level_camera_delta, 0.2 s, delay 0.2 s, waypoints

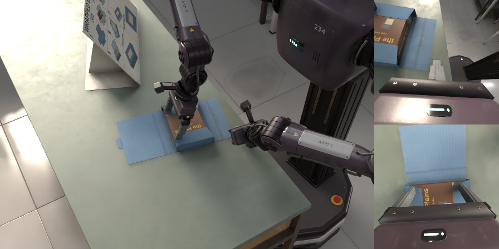R -64 1171 931, -30 95 -9, -29 0 96, 110. L 141 1197 917, -24 71 66, 94 0 35, 0. Base. Camera 1213, -2 79 62, 100 2 0

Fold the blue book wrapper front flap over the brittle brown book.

R501505501500500499486 L490501495499500500501 B500500500
